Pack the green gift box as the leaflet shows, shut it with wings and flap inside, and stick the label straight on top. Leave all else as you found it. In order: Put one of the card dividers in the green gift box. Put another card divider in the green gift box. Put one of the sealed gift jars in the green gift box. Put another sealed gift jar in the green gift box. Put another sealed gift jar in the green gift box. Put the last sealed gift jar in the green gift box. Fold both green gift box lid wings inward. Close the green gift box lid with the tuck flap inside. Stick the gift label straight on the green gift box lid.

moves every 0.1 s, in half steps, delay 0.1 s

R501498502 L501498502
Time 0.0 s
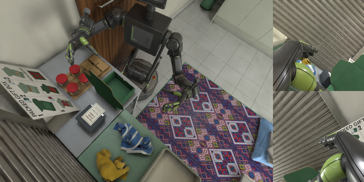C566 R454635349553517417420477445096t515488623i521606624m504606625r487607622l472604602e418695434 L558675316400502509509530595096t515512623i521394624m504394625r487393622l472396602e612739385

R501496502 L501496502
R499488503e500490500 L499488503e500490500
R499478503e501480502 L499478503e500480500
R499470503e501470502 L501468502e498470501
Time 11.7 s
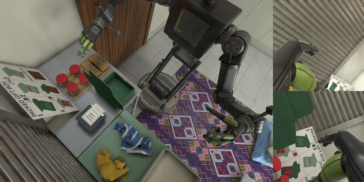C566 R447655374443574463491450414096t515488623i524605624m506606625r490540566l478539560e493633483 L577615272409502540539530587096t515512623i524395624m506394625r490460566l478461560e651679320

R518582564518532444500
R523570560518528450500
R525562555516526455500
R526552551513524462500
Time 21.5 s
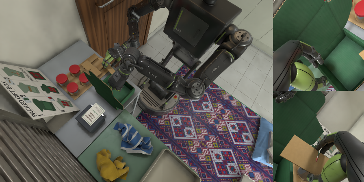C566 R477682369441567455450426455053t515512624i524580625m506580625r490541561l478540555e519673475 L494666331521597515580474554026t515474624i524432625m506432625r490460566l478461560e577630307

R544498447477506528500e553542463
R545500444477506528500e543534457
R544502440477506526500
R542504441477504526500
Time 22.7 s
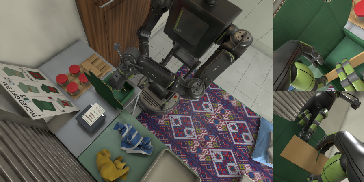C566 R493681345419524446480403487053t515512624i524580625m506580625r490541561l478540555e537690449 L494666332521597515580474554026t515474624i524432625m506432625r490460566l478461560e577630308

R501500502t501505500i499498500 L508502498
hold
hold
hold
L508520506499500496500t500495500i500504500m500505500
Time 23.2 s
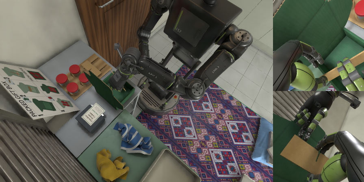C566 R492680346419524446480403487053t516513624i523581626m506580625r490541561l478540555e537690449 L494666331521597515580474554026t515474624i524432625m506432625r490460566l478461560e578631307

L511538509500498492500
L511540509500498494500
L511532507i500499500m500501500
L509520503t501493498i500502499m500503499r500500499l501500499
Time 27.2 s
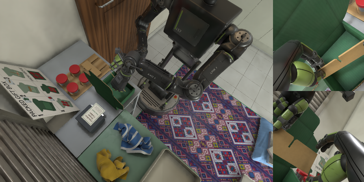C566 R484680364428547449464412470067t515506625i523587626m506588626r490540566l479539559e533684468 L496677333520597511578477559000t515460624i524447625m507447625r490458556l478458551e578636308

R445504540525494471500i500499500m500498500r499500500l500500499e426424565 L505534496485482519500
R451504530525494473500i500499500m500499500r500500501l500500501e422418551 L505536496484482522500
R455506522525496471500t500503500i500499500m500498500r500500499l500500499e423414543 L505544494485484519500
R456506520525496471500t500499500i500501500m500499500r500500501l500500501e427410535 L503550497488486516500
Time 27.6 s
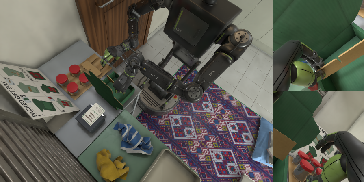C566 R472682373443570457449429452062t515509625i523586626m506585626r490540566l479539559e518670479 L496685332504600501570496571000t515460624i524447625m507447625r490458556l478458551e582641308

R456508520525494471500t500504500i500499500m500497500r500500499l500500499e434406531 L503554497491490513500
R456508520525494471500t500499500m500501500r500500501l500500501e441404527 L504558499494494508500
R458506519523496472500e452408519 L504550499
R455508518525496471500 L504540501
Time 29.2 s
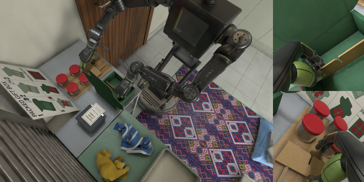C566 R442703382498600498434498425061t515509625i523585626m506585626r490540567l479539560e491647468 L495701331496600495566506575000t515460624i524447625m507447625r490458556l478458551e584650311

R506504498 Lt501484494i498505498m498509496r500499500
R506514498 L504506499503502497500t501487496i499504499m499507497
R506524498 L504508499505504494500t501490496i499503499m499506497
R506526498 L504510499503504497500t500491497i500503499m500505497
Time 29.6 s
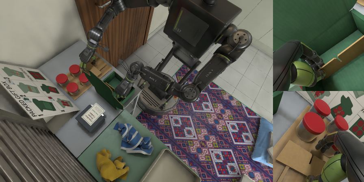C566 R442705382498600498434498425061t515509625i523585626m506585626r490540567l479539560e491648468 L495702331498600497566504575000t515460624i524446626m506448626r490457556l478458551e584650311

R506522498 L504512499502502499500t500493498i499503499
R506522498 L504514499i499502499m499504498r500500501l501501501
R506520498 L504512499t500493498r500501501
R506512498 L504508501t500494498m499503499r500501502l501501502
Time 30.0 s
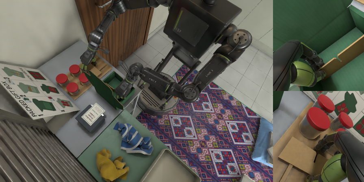C566 R442710382498600498434497425061t515509625i523585626m506585626r490540567l479539560e492650467 L495704331499600498567502574000t515461625i524446625m506448625r490457557l478459551e584651311

Lm500503499
L504508499r500500502
Rt500504500i501496500m500495500 Lt500496499i500502500m500502499r500500501
Lt500499500i500501500m500501500r500500499
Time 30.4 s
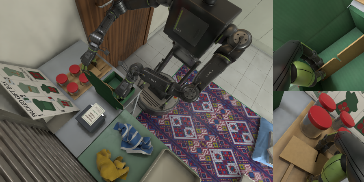C566 R442711382498600498434497425061t515509625i523584626m506585626r490540567l479539560e492651467 L495704331499600498567502574000t515461624i523446625m506447626r490458559l479459553e584651311

Ri500496500m500495500 Lt500501500i500499500m500499500r500500499l500500499
Rt500504500i500496500m500496500 Lt500503500i500497500m500497500
Rt500503500i500498500m500498500r500500499l500500499 Lt500505500i500494500m500495500
Rt500504499m500499499r500500497l500500498 Lt500506500i500494500m500492500r500500502l500500502
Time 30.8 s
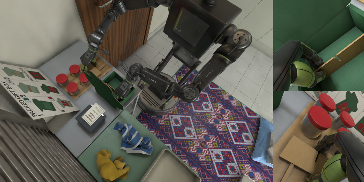C566 R442711382498600498434497425054t515512625i524580626m506580626r490540567l479539560e492651467 L495705331499600498567502574003t515463625i524444626m506445626r490458558l478459552e584651311

Rt501505499m500498499l500500497 Lt500504500i500496500m500494500r500500504l501502503
Ri500498499r500500497 Lr500501504l501501505
Rm500497500r500500497l500500498 Lr500500504l500501504
Lr500500502l500500503
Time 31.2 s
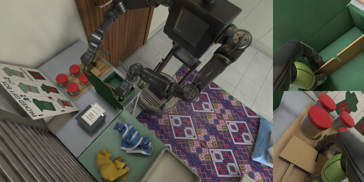C566 R442711382498600498434497425053t515512624i524580625m506581625r490540563l479539557e492651467 L495705331499600498567502574014t515468625i524439626m506439626r490459562l479461556e584652311

Lr500500502
Rt499505500r500501499l500501499 Lr500500502l500500502
Lt500499500
Lr500501501
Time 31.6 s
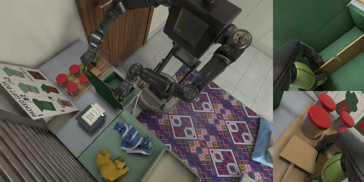C566 R442711382498600498434497425053t515512624i524580625m506580626r490540561l478540555e492651467 L495705331499600498567502574014t515468625i524439626m506439626r490459565l478461559e584651311

Lr500501501
hold
R508500500
hold
hold
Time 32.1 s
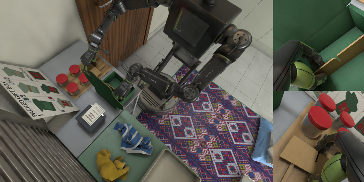C566 R442711382498600498434497425053t514512624i524580625m506580626r490541561l478540555e492651467 L495705331499600498567502574013t515467625i524439626m506439626r490459566l478461560e584651311

hold
R506476500 L504500499501504504500
R511448503 L506498498503510510500
R520422502500498500500 L507498496503514516500
R532412501500496500500t501505500m500497499 L507498496504516520500e512502490
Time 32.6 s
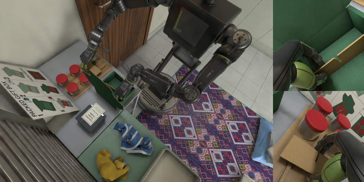C566 R443705382498600498434497425053t514512624i524580625m506580626r490541561l478540555e492648468 L495704331496600499570504571013t515467625i524439626m506439626r490459566l478461560e586652310

R556424485500492500500 L507496496505518522500e514502490
R579450471502486499500 L507496496505518522500e515504493
R593478461502482499500 L505498496503514518500
R600498457502482499500 L503500497504510511500
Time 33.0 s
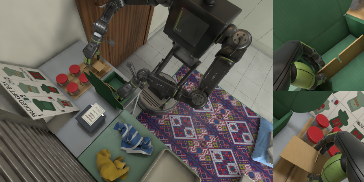C566 R454689380497600498438497421053t515512624i524580625m506580625r490541561l478540555e490643471 L496703330480598503577513562013t515467625i524439626m506439626r490459566l478461560e595653304

R602506456501482497500 L504500499502506508500
R600506457499482498500 L504500499
R594506458500484500500 L503502501500500500500
R584508461502484499500
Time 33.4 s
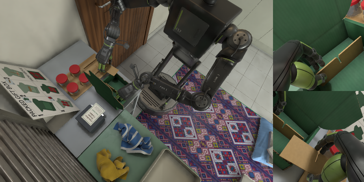C566 R475689370498600498449497414053t515512624i524580625m506580625r490541561l478540555e491648466 L496703330475597506579517558013t515467625i524439626m506439626r490459566l478461560e598653302

R562520470 L504500499
R538530480500496500500
R519532488
R507524496t500503500m500498500
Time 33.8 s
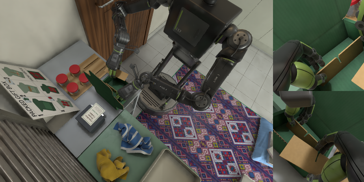C566 R488693364498600498456497410053t515512624i524580625m506580625r490541561l478540555e492655459 L496703330475597506579517558013t515467625i524439626m506439626r490459566l478461560e598653302

R504514499t500501500i500499500m500499500
Rt500499500i500501500m500501500
Rt500497500i500504500m500503500
Rt500495500i500506500m500506500
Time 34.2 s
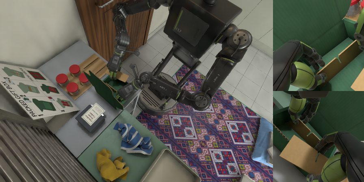C566 R488696364498600498456497410054t515511624i524580625m506580625r490541561l478540555e493656459 L495703330475597506579517558013t515467625i524439626m506439626r490459566l478461560e598653302

Rt500495500m500506500r500500502l500500502
Rt500497500m500504500r500499503l501499503
Rr500499504
Rr500500502l500499502
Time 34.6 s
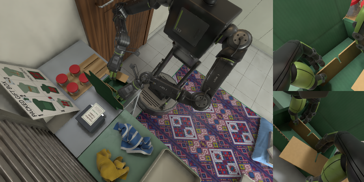C566 R488696364498600498456497410065t515506624i524586625m506587625r490540563l478540557e493656459 L496703330475597506579517558013t515467625i524439626m506439626r490459566l478461560e598653302

Rr500500502l500500502
hold
Rt500501500
hold
R504498499
R504480499
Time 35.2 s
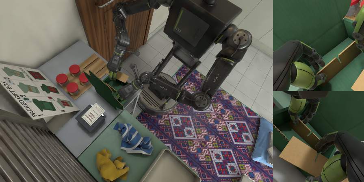C566 R488696364498600498456497410065t515507624i524586625m506587625r490540566l479539560e493656459 L496703330475597506579517558013t515467625i524439626m506439626r490459566l478461560e598653302

R506460500t500506500i500493500m500494500e486468523
R511466503493502504500t500512500i500487500m500488500
R518482505486502510500t500512500i500487500m500488500
R524496511480504517500t500511500i499488500m500488500
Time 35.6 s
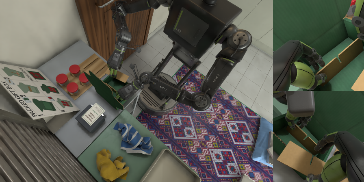C566 R489689364496600494455493411049t515514624i524577625m506579625r490540566l479539560e492654460 L496703330475597506579517558013t515467625i524439626m506439626r490459566l478461560e598653302

R529502514475508520500t500510500i499496500m500490500
R532506515473508521500t500508500i500496500m500495500
R534506515471506522500t500503500i500496500m500496500
R534506515471506522500i500500501m500499500
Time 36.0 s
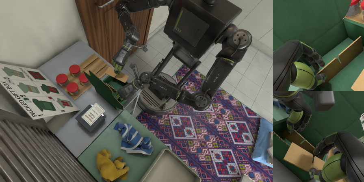C566 R494688367480595475454469417029t515525625i524569625m506568625r490540566l479539560e498657469 L496703330475597506579517558013t515467625i524439626m506439626r490459566l478461560e598653302

R531506513471506522500t500503499i500499500m500496499r500500499l500500499
R531508511469508522500t500501500m500499500r499500500l500499500 L502502499
R531508511471508522500t500504499i500497499m500498499r500500499l500500499
R531508513471508522500r500501498l500500498e563508556
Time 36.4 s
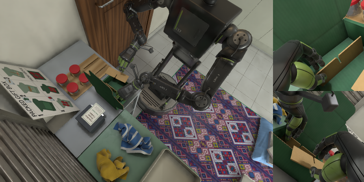C566 R501689370462581454457441431024t515527624i524567625m506566625r490540565l478539559e514666481 L495703330475597506579517558013t515467625i524439626m506439626r490459566l478461560e598653302

R529508512471508522500t500501500i500499500r500500501l501500500e565506549
R523512507472508523500t500502500m500499500r500500499l501500499e564510539
R516516503470508524500r500500498l500501498e556510527
R508520500471508522500t500498501m500502501r500500501l500500501
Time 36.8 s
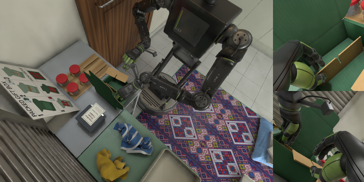C566 R504690372449564442464423447021t515529624i524566625m506565624r490540565l479539558e526671485 L495703330475597506579517558013t515467625i524439626m506439626r490459566l478461560e598653302

R501522496471508522500
R498522492471506522500r500500502l500500502
R497522490470506524500t500499500r500500501l500500501
R497522490469508522500
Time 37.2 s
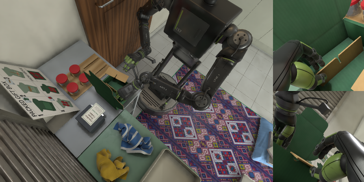C566 R503693371437541434476409467024t515527625i524566625m506566625r490540566l479539559e535676483 L495703330475597506579517558013t515467625i524439626m506439626r490459566l478461560e598653303

R499520490471508522500
R501516491476506518500
R500512494483504512500
R501508497492502507500
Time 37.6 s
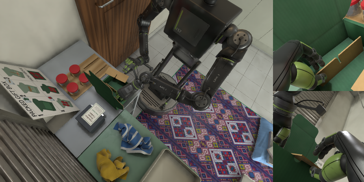C566 R502697369429515431489401489025t515527625i524566625m506567625r490540566l478539560e537683471 L495703330475597506579517558013t515467625i524439626m506439626r490459566l478461560e598653303

hold
hold
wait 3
R500502500
hold
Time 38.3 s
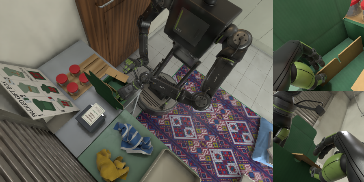C566 R502697369429514431490401490025t515527625i524566625m506567625r490540566l478539560e537683471 L495703330475597506579517558013t515467625i524439626m506439626r490459566l478461560e598653303

hold
hold
R495502491t500505500i500496500m500495500
R486502483500498500500
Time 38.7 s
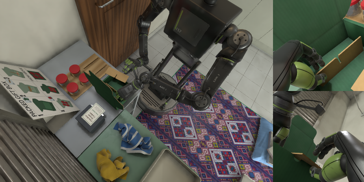C566 R502697369429514431490401490024t515527625i524566625m506567625r490540566l478539560e536683471 L495703330475597506579517558013t515467625i524439626m506439626r490459566l478461560e598653303

R484500482i500496500
R487500485t500504499i500499500m500498499
R493502490t500501500i500499500m501500500
hold
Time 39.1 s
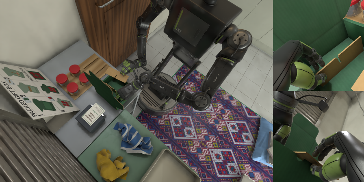C566 R498697365429514431490401490014t515533624i524562625m506561625r490540566l478539560e534684468 L495703330475597506579517558013t515467625i524439626m506439626r490459566l478461560e598653303

Rt500499500m500501500
R504500501t500505500i500496500m500495500
hold
Ri500496500
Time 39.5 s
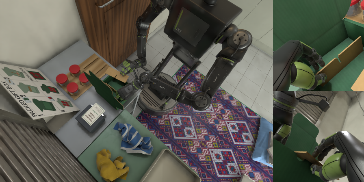C566 R498697365429514431490401490011t515534624i524560625m507560625r490540566l478539560e534684468 L495703330475597506579517558013t515467625i524439626m506439626r490459566l478461560e598653303

Rt500505500i500496500m500495500
Rt500504500i500496500m500495500
Rt500505500i500496500m500495500
Rt500500499i500495500m499500500
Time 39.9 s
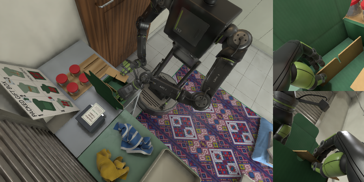C566 R498697365429514431490401490001t515539625i524555625m507555626r490540566l478539560e534684468 L495703330475597506579517558013t515467625i524439626m506439626r490459566l478461560e598653303

Rt500503499i500499500m499498499
Rt501509497i499498499m499495498r500500499l500500499
Rt501515495i499497498m500493497r500500497l501500497
Rt502517494i498494497m500492496
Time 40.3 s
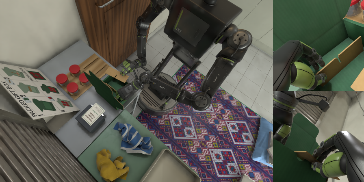C566 R498697365429514431490401490000t515539625i524554625m506554626r490540566l478539559e534684468 L495703330475597506579517558013t515467625i524439626m506439626r490459566l478461560e598653303

Rr500500497
Rt501515495m499492496r500500497l501501497
hold
Rr500500497
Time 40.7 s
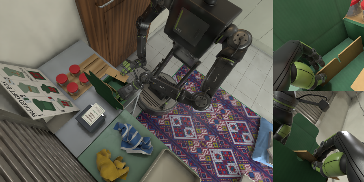C566 R498697365429514431490401490000t515540625i523554625m507554626r490540561l479540555e534684468 L495703330475597506579517558013t515467625i524439626m506439626r490459566l478461560e598653303

R504498499r500500497l500500498
R504476499
R502454499504500499500r500501497l500500498
R499452496511498495500
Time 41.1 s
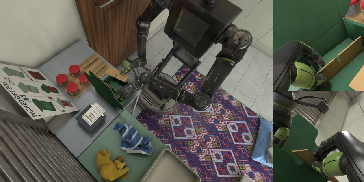C566 R498693365429515431490401489000t515541625i523554625m507554626r491540559l479540553e534684468 L495703330475597506579517558013t515467625i524439626m506439626r490459566l478461560e598653303

R496458493516494491500
R493468490522492485500r499501499l500501499
R490476486530492482500
R491480486530492482500
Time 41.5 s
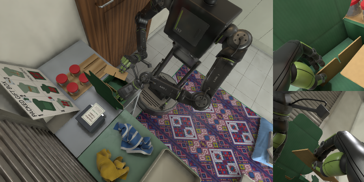C566 R496685363434531431482405474000t515541624i523555625m507554626r490541557l479541552e532680474 L495703330475597506579517558013t515467625i524439626m506439626r490459566l478461560e598653303

R491480486530490482500r500502499l500501499
R490478486530490482500
R489476485530490482500e426456512
R490480482531490484500
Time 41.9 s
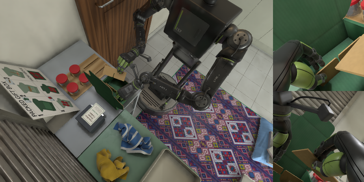C566 R494681361446555437472417452000t515541624i523555625m507554626r490543556l478542551e528677477 L495703330475597506579517558013t515467625i524439626m506439626r490459566l478461560e598653302

R490484482533488486500
R491486484533484486500
R493488483532480488500
R495492483529478493500
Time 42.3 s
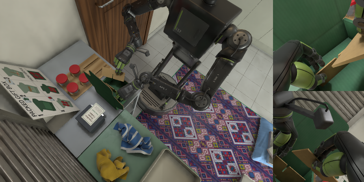C566 R492679357459575448472435430000t515541624i523555625m507554626r490543556l478542551e508667472 L495703330475597506579517558013t515467625i524439626m506439626r490459566l478461560e598654302

R495494485528476496500
R497498484525474499500
R497500484521470502500
R500504485520468502500
